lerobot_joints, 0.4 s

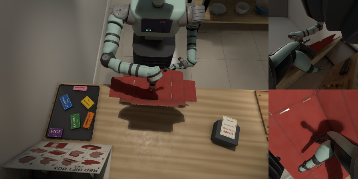R joints 80 27 -61 91 132 -132 113, 403 -13 915, -71 -20 -68, 67 13 -74, 81, tips 13 -11 103, 18 89 104, 3 89 105. L joints -30 12 -5 120 130 -64 -87, 267 116 804, 49 -70 -53, -30 43 -85, 30, tips 13 -18 104, 18 -60 105, 3 -61 105. Torso joints 221. Base. Camera 961 -50 1924, -43 -6 -90, -8 100 -3
{"right_j1.pos": 80.2, "right_j2.pos": 27.1, "right_j3.pos": -61.2, "right_j4.pos": 90.8, "right_j5.pos": 132.2, "right_j6.pos": -132.5, "right_j7.pos": 113.2, "right_grip.pos": 100, "right_thumb_x.pos": 12.9, "right_thumb_y.pos": -10.5, "right_thumb_z.pos": 103.1, "right_index_x.pos": 18.2, "right_index_y.pos": 89.2, "right_index_z.pos": 104.2, "right_middle_x.pos": 3.3, "right_middle_y.pos": 89.4, "right_middle_z.pos": 105.1, "left_j1.pos": -29.5, "left_j2.pos": 12.2, "left_j3.pos": -5.4, "left_j4.pos": 119.6, "left_j5.pos": 129.9, "left_j6.pos": -63.9, "left_j7.pos": -87.5, "left_grip.pos": 38, "left_thumb_x.pos": 13.0, "left_thumb_y.pos": -17.8, "left_thumb_z.pos": 104.5, "left_index_x.pos": 18.0, "left_index_y.pos": -60.4, "left_index_z.pos": 104.9, "left_middle_x.pos": 3.4, "left_middle_y.pos": -61.0, "left_middle_z.pos": 105.1, "t1.pos": 221.4, "forward.pos": 0.0, "left.pos": 0.0, "turn_left.pos": 0.0}

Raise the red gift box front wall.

{"right_j1.pos": 80.7, "right_j2.pos": 26.8, "right_j3.pos": -61.6, "right_j4.pos": 90.1, "right_j5.pos": 134.5, "right_j6.pos": -133.2, "right_j7.pos": 113.3, "right_grip.pos": 100, "right_thumb_x.pos": 12.9, "right_thumb_y.pos": -10.8, "right_thumb_z.pos": 103.7, "right_index_x.pos": 17.3, "right_index_y.pos": 90.1, "right_index_z.pos": 104.0, "right_middle_x.pos": 3.3, "right_middle_y.pos": 90.1, "right_middle_z.pos": 105.2, "left_j1.pos": -29.5, "left_j2.pos": 12.3, "left_j3.pos": -5.3, "left_j4.pos": 119.8, "left_j5.pos": 129.9, "left_j6.pos": -63.8, "left_j7.pos": -87.4, "left_grip.pos": 37, "left_thumb_x.pos": 12.5, "left_thumb_y.pos": -17.8, "left_thumb_z.pos": 104.5, "left_index_x.pos": 18.1, "left_index_y.pos": -60.3, "left_index_z.pos": 104.9, "left_middle_x.pos": 3.4, "left_middle_y.pos": -61.1, "left_middle_z.pos": 105.0, "t1.pos": 220.8, "forward.pos": 0.0, "left.pos": -0.1, "turn_left.pos": 0.0}
